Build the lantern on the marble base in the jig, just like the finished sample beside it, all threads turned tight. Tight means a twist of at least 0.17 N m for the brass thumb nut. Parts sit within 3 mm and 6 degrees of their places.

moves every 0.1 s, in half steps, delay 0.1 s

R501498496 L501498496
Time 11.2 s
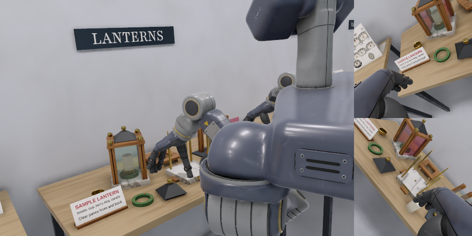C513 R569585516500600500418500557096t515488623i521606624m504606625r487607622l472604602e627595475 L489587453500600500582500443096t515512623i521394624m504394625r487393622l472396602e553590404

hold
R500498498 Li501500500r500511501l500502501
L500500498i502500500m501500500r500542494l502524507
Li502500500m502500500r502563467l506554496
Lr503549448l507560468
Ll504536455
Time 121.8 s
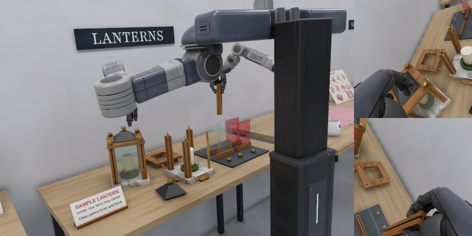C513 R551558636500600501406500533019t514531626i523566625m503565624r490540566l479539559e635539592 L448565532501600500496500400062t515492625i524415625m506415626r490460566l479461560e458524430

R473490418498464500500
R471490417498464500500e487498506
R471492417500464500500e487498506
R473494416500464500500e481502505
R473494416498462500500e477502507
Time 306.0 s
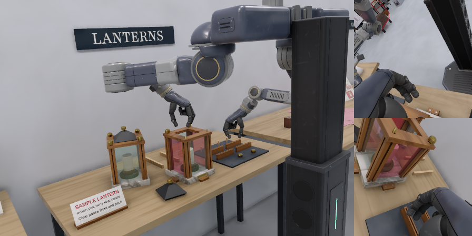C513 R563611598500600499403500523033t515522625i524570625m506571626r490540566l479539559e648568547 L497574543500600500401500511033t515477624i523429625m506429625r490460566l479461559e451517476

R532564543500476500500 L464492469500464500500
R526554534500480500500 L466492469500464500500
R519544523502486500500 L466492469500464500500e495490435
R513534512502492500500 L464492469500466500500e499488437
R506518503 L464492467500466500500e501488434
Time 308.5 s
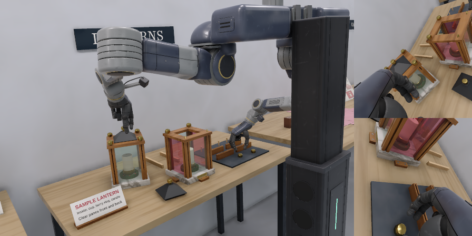C513 R571630610500600500400500500033t515522625i524570625m506571626r490540566l479539559e644567554 L448564502500600500504500400033t515477624i523429625m506429625r490460566l479461559e470497404

hold
L500498498500500500500
hold
hold
hold
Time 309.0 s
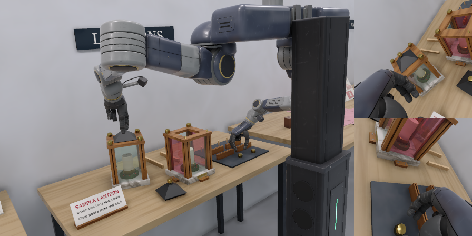C513 R571630610500600500400500500033t515522625i524570625m506571626r490540566l479539559e644567554 L446564501500600500512500401033t515477624i523429625m506429625r490460566l479461559e472496403

hold
L504500501
R502498500
hold
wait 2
R502516498
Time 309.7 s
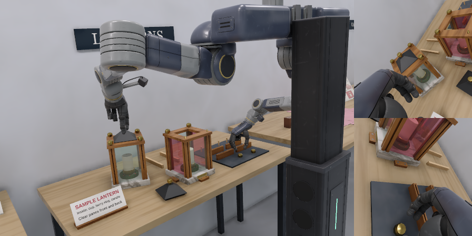C513 R571630610500600500400500500033t515522625i524570625m506571626r490540566l479539559e644567554 L446564501500600500511500401033t515477624i523429625m506429625r490460566l479461559e471496403

R503530496 L502498498
R503534496
R502532500
R502526500
R502518498e497500504
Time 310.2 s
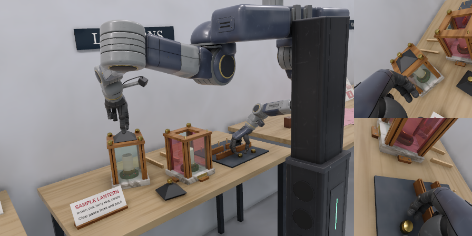C513 R571637610500600500400500500033t515522625i524570625m506571626r490540566l479539559e642569553 L446564501500600500511500401033t515477624i523429625m506429625r490460566l479461559e471496403

hold
hold
hold
Rt500506500i500495500m500494500
hold
Rt500505500i500495500m500494500
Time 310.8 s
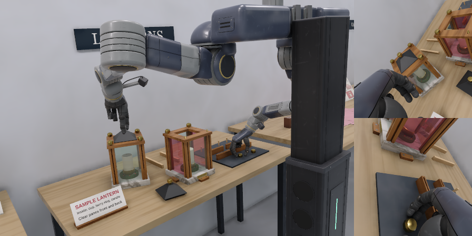C513 R572640610500600500400500500030t515524625i524569625m506569626r490540566l479539559e642569553 L446564501500600500511500401033t515477624i523429625m506429625r490460566l479461559e472496403

Rt500505500i500495500m500494500
Ri500495500m500494500
Rt500500499i500495500m500499499
Rt500505498i499499499m500497498
Rt501510498i499498499m500496498r500500499l500501499
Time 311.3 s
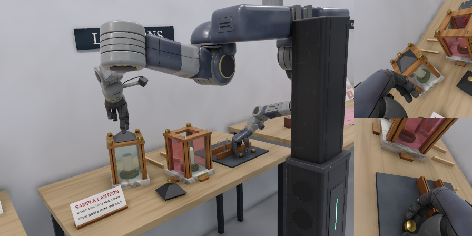C513 R572640610500600500400500500020t515527625i524562626m507562626r490540566l479539559e642569553 L446564501500600500511500401033t515477624i523429625m506429625r490460566l479461559e472496403

Rt501511498m500495499r500500497l501500497
R500500498t501509498i499496499l501500497
R500488498m499494498r500500497l501500497
R500466498r500500497l500500497
R498446498t500508498r500500497
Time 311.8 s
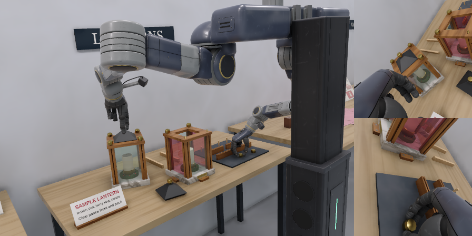C513 R571639610500600500400500500018t515530624i524563626m506562626r490540562l479539556e642569553 L446564501500600500511500401033t515477624i523429625m506429625r490460566l479461559e472496403

R493432493
R487426488500496500500t500509498i499495499r500501497l500501498
R480426481500494500500t500510497i499494498e516478516
R473426476500494500500t500511497m500494497e513476520
R466426469500492500500r500501498l500501499e507480523
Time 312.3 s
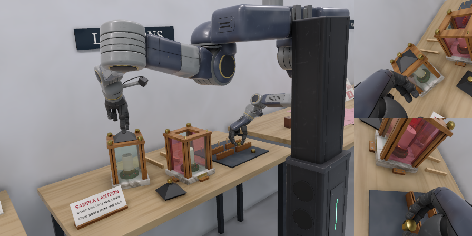C513 R568621608500600500400500498017t515530624i523562626m506562626r490541558l479540552e646565555 L446564501500600500511500401033t515477624i523429625m506429625r490460566l479461559e472496403

R459428464500488500500e498482528
R451432459500488500500r499501499l500501499e492482531
R446436454500488500500e485482534
R442440452500486500500r499502499l500501499e478482539
R439444447500484502500e470482544
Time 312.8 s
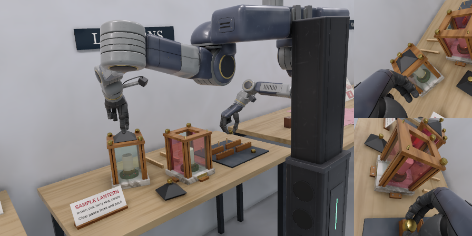C513 R556602598500600500401500488017t515530624i523562625m506562625r490542556l478541551e646560563 L446564501500600500511500401033t515477624i523429625m506429625r490460566l479461559e472496403

R435448445498484502500e461482545
R431450442500482500500e451482548
R428454440500482500500e443482549
R428456440500482500500e437478550
R426458437500482502500e429476547
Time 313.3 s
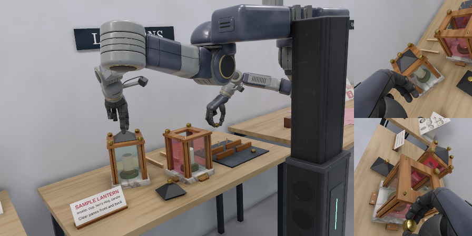C513 R537588582500600500404501472017t515530624i523562625m506562625r489543556l478542550e634554575 L446564501500600500511500401033t515477624i523429625m506429625r490460566l479461559e472496403

R426462435500482502500e422478540
R426464435500482502500e414476535
R426470437500482502500e411476528
R428476440500482502500e410476520
R437484445500484500500
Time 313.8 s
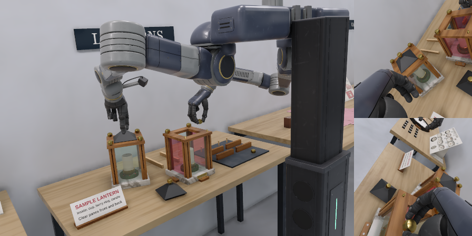C513 R516578565500600500410500456017t515530624i523562625m506562625r489543556l478542550e612547586 L446564501500600500511500401033t515477624i523429625m506429625r490460566l479461559e472496403

R449494457500488500500
R462506467500490502500t499509498i500496499m500495499
R473516476500492502500t499508498m500496499
R484524484l500500501
R491528489500498502500m500495498
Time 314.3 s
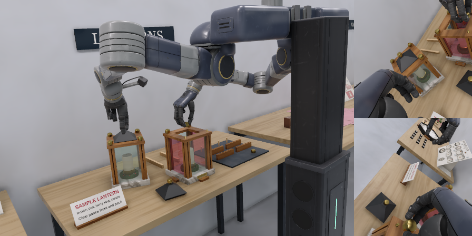C513 R502578554500600500416500445017t514530624i524562625m506562626r489543556l478542550e595545587 L446564501500600500511500401033t515477624i523429625m506429625r490460566l479461559e472496403

R499522496r500500501
R502508498
hold
hold
hold
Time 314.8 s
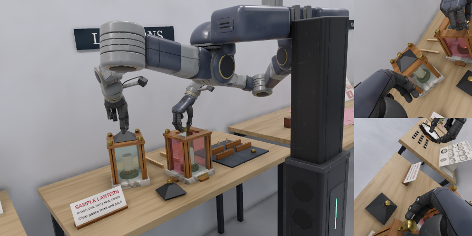C513 R500582552500600500417500445017t514530624i524562625m506562626r490543557l478542551e594548585 L446564501500600500511500401033t515477624i523429625m506429625r490460566l479461559e472496403

hold
R504498501
hold
Rt502508498l501500500
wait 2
R502500498
R503504496
R503508494
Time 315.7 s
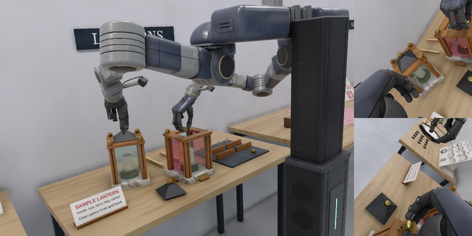C513 R500582552500600500417500445017t515530624i524562625m506562626r490543557l478542551e595548585 L446564501500600500511500401033t515477624i523429625m506429625r490460566l479461559e472496403

R503510496
R502510498
R502510500
R502510500
R504510499
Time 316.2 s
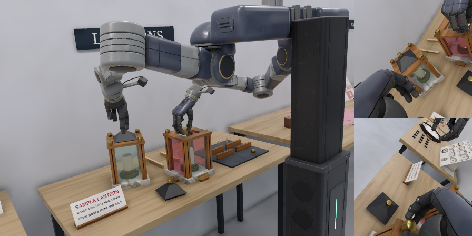C513 R500585552500600500417500445017t515530624i524562625m506562626r490543557l478542551e595549585 L446564501500600500511500401033t515477624i523429625m506429625r490460566l479461559e472496403

R504510499e502496502
R504508501e502496502
R502508500
R502510500
R504508499
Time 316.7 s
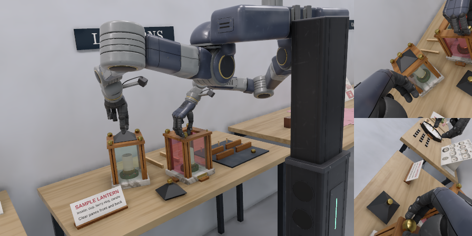C513 R500588552500600500417500445017t515530624i524562625m506562626r490543557l478542551e595550584 L446564501500600500511500401033t515477624i523429625m506429625r490460566l479461559e472496403

hold
hold
R502500500500520500500t500511497i499495498m500495498
R502500500500546500500t501516496i498493498m500492497
R504500501500568498500t501517495i498492498r500500499
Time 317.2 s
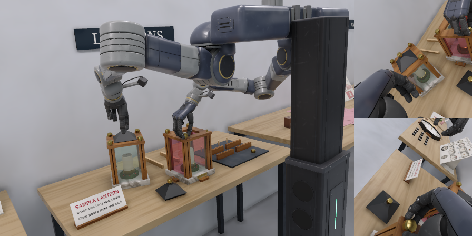C513 R500589552500600500414500450017t515530624i524561625m506561625r490543557l478542551e596551584 L446564501500600500511500401033t515477624i523429625m506429625r490460566l479461559e472496403

R502500500500584498500t501512497i499495499m500494498
R502500500500580500500t501513496i499493498m500493497
R502500500500564502500t502515496
R502500500500540500500
hold
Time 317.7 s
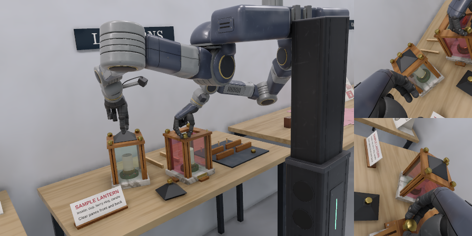C513 R500589552500600500401500514016t514530624i524561625m506561625r490543556l478542551e596557580 L446564501500600500511500401033t515477624i523429625m506429625r490460566l479461559e472496403

R502500500502502500500
Rt502512497i498495498m500494498
Rt502513496i498494498
Rt501511497i499495498m500495498 Li500502500m500501500
Rt500505499i500498499m500498499 Lt500497500
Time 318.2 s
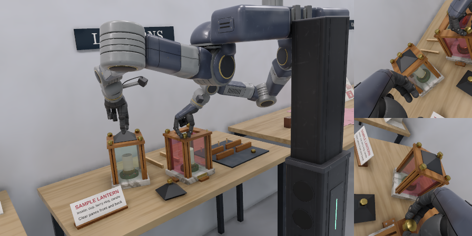C513 R500589552500600501402500521017t515530624i524562625m506561626r490543556l478542551e595558579 L446564501500600500511500401033t515477624i523429625m506429625r490460566l479461559e472496403

Rt499500500i501500500m500501500 Lt500501500i500501500
Rt500498500i500502500m500502500 Lt500496500i500503500m500502500
Rt500497500i500503500m500503500 Lt500501500i501500500m501500500
Rt500497500i500504500m500504500 Lt500495499i500502499m500502499
Rt500494500i500507500m500507500r500499502l500499501 Lt500501500i500499500m500500501
Rt501496500m500506500r500500504l501498505 Lt500501501m500500501
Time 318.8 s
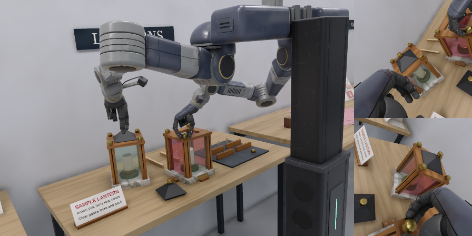C513 R500589552500600501402500521025t514526625i525566625m506566625r490543556l478542551e595558579 L446564501500600500511500401027t515474623i524432625m506431624r490460566l479461559e472496403

Rr500499505l500499503
Rr500499503l501498504
Rr500497504l501498503
hold
Rr500499503l500500502
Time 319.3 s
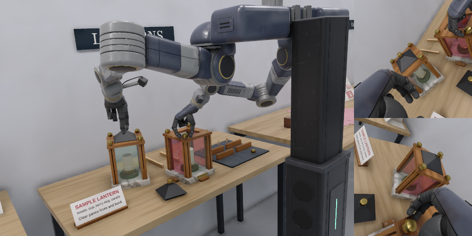C513 R500589552500600501402500521033t515522625i524571625m506571625r490540563l479538557e595558579 L446564501500600500511500401030t515476625i524431625m506431626r490460566l479461559e472496403

hold
Rr500501502
R502490500l500501501
R502480498
R504470499 L513502508500494500500e495496507
R504462501l501500500 L527504522500488500500e488494516
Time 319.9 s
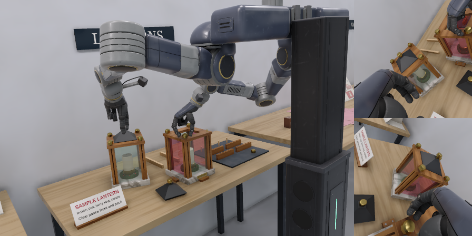C513 R500587552500600500402500521033t515522625i524571625m506571625r490540566l478539559e595557579 L446564501500600500511500401030t515476625i524431625m506431626r490460566l479461559e472496403

R506460503 L545508539500480500500e478492527
R509462505 L558512550500472500500e467500538
R517470510500498500500 L565514555500468500500e455522546
R526476518500496500500 L565512555500466500500e447534559
R537484525498494500500e539492511 L565512557500466502500
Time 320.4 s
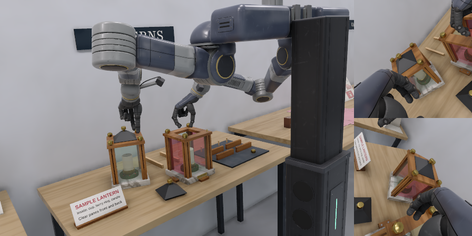C513 R502578553500600501402500520034t515522625i524571625m506571625r490541566l479539559e594553582 L458567512501600500531499405030t515476625i523431625m506431626r490460566l479461559e465496411

R548492535500492500500e557496508 L566512562500464502500
R558502544500490500500e575506500 L568514564502464500500
R568512550498490500500e586512490 L570514562502464500500
R574520553500490500500e594514481 L570514562500464500500
R579526557500488500500 L570516562500464500500
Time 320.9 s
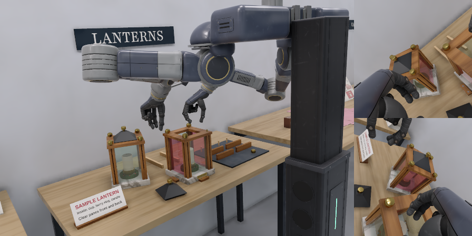C513 R515577564500600500401500513034t515522625i524571625m506571625r490541566l479539559e611554583 L476571528500600500560500420030t515476625i523431625m506431626r490460566l479461559e449505442

R581532558500488500500 L570518560500464500500
R579536557500488500500 L571520558500464500500e531522658
R577536557500488498500 L565520555500466502500
R577538557500486498500 L556522548500472502500e549520612
R577538557500486500500 L543522536500478500500
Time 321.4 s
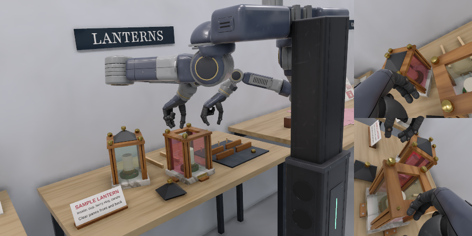C513 R536586580500600500400500501034t515522625i524571625m506571625r490541566l479539559e636557572 L494577545500600500584500445030t515476625i523431625m506431626r490460566l479461559e454513485

R577538557500488500500 L527520522500486500500
R575538555502488498500e536496475 L515514510500492500500
R573538554502488498500e529494482
R575540555500488498500e520496487
R575542555500488500500e514496490
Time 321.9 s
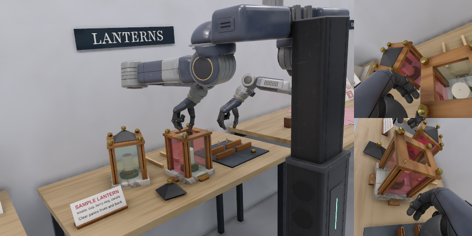C513 R558597596500600500401500490034t515522625i524571625m506571625r490541566l479539559e648558562 L501581552499600499590500456030t515476625i523431625m506431626r490460566l479461559e461517498

R573544554500488500500
R571546554500488498500 L500500498
R568548552502488498500
R564550547502488500500
R559552542500490500500e490494517
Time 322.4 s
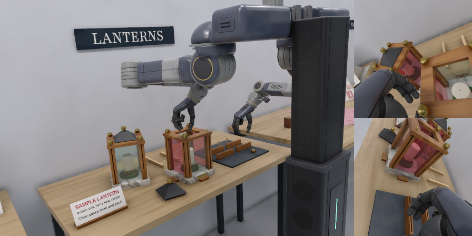C513 R578610612500600500402500479034t515522625i524571625m506571626r490541566l479539559e650557561 L501581552500600499590500456030t515476625i523431625m506431626r490460566l479461559e461517498

R550552535500492498500
R541550528502494498500
R528546518502494500500
R519540511
R509534505
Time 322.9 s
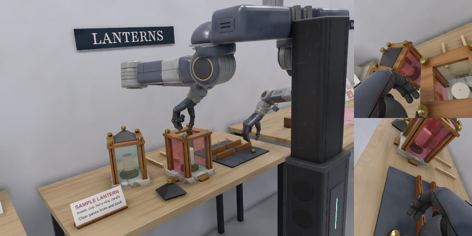C513 R591625622500600499404500471034t515522625i524571625m506571625r490541566l479539559e646558565 L501581552500600499590500456030t515476625i523431625m506431626r490460566l479461559e461517498

R504524503
hold
R500500498
hold
hold
hold
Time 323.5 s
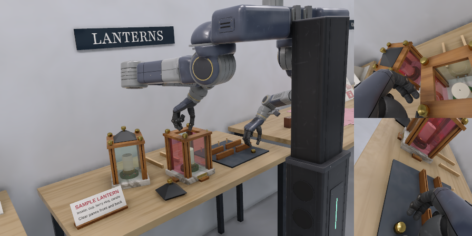C513 R592630623500600500404500471034t515522625i524571625m506571625r490541566l479539559e643559566 L501581552500600499590500456030t515476625i523431625m506431626r490460566l479461559e461517498

R499498496
R497496495 L497498495
R497496495
hold
L500500498
hold
R500500498
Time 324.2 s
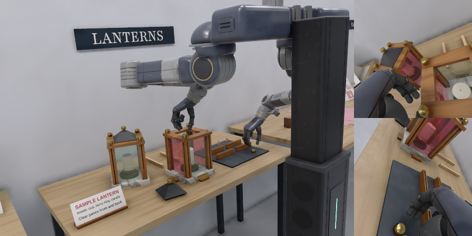C513 R591630623500600500404500471034t515522625i524571625m506571626r490541566l479539559e643559566 L501581552500600500590500456030t515476625i523431625m506431626r490460566l479461559e461517498

R501512496 L501512496
R501528494 L501524496502500498500
R501532494 L498528498e502508500
R501530496 L499528496500500500500e504510503
R500524498 L500522498e504514503
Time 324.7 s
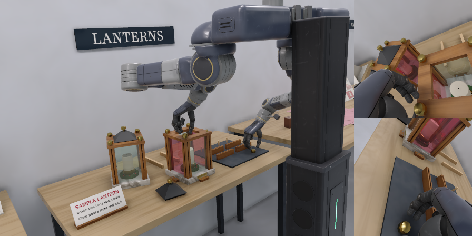C513 R592635622500600500404500471034t515522625i524571625m506571625r490541566l479539559e641560566 L501586552500600500590500456030t515476625i523431625m506431626r490460566l479461559e461519497

R500518498 L500516498e500508500
R500510498 L501508496
hold
hold
hold
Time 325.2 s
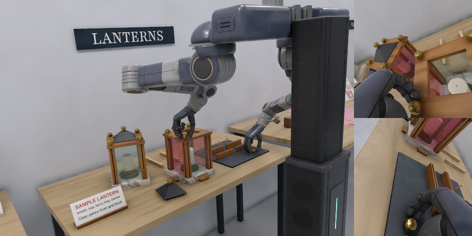C513 R592640622500600500404500471034t515522625i524571625m506571625r490541566l479539559e639561566 L501589552500600500590500456030t515476625i523431625m506431626r490460566l479461559e462521498

Rt500506500i499496501m500495500
hold
Rt500506500i500495500m500494500
Rt500505500i500493500m500494500
Rt500505500i500494500m500494500
Rt500500499i500494500m500499500
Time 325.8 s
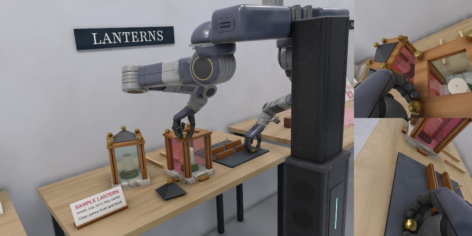C513 R592640622500600500404500471020t515529625i524565626m506564626r490541566l479539559e639561566 L501589552500600500590500456030t515476625i523431625m506431626r490460566l479461559e462521498

Rt500505499i500498499m500498499
Rt501510497i499497498m500496498r500500498l500500499
Rt501513497i499497498m500495498r500500497l500500497
Ri499496499r500500497l501500497
R499492496500498500500i499495499r500500497
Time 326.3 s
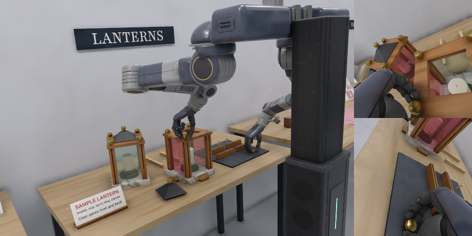C513 R592640622500600500404500471018t515530624i524562625m507563626r490541564l479539558e639561566 L501589552500600500590500456030t515476625i523431625m506431626r490460566l479461559e462521498

R495478493m499494497r500500497l501501498
R486464486500492500500l500500498e514488502
R471454474500482500500r500500497l500500498
R455446463500474500500t501512497i499494498l500500498
R442440456500468500500r500501497l500501498
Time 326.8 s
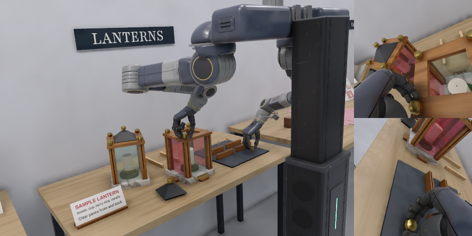C513 R588633619500600500407500464017t515530624i524562626m506563625r490540560l479540554e642559566 L501589552500600500590500456030t515476625i523431625m506431626r490460566l479461559e462521498

R436436449500464500500l500501498e497482520
R435438447500464500500r500501498e490480527
R433438446500464500500e482482530
R433440446500462500500r500501499l500501499e471482534
R434442449500462500500e465480538
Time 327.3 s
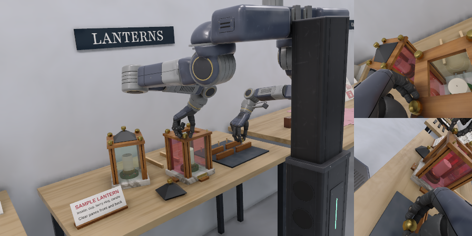C513 R571617606500600500423500436017t515530625i524562625m506563625r490541557l478541552e640555571 L501589552500600500590500456030t515476625i523431625m506431626r490460566l479461559e462521498

R434442449498464500500e458478539
R435442447498464500500r499501499e452476540
R433442446500462502500e446476539
R435444447500462502500e438474538
R435446447500464500500e431474535
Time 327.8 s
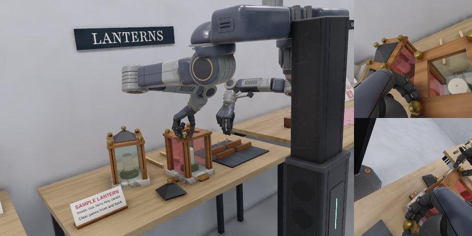C513 R553601592500600500452500413017t515530625i524562625m506563625r490543556l478542551e629549581 L501589552500600500590500456030t515476625i523431625m506431626r490460566l479461559e462521498

R434446449500464500500e425472532
R435448447500462500500e417470529
R436452449500464500500e418470521
R440456453500468500500e417474513
R449466459498472502500e428474508
